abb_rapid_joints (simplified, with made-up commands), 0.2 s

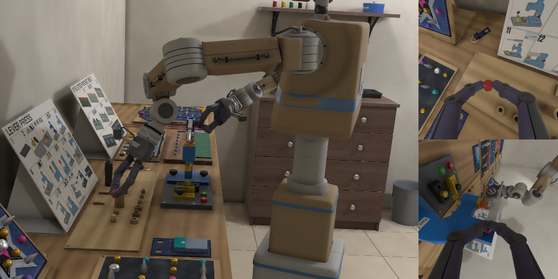R joints 49 38 -87 115 -2 -6 43, 344 40 206, 26 94 -21, -10 24 97, 0, tips 0 -6 145, 0 4 145. L joints 87 47 -111 102 -83 -39 -73, 419 460 103, 31 48 -82, 73 -67 -11, 13, tips 0 15 146, 0 -14 146. Torso joints 599. Base. Camera -183 1578 562, 30 -92 -24, -95 -32 5
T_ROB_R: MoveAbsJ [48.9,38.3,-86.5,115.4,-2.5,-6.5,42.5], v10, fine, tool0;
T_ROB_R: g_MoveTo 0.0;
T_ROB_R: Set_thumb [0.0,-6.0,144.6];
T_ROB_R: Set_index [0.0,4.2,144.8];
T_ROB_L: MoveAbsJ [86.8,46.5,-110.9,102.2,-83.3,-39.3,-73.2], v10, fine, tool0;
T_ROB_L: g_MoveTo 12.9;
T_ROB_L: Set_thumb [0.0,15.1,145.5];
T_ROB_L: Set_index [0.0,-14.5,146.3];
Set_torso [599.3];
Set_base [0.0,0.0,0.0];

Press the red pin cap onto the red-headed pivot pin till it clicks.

T_ROB_R: MoveAbsJ [48.8,38.1,-86.6,115.1,-2.4,-6.4,42.4], v20, fine, tool0;
T_ROB_R: Set_thumb [0.0,12.5,134.5];
T_ROB_R: Set_index [0.0,-22.1,128.6];
T_ROB_L: MoveAbsJ [97.7,40.8,-115.6,98.5,-79.0,-16.8,-83.0], v300, fine, tool0;
T_ROB_L: g_MoveTo 0.2;
T_ROB_L: Set_thumb [0.0,8.1,142.6];
T_ROB_L: Set_index [0.0,-3.5,142.3];
Set_torso [600.4];
Set_base [0.0,0.1,0.0];
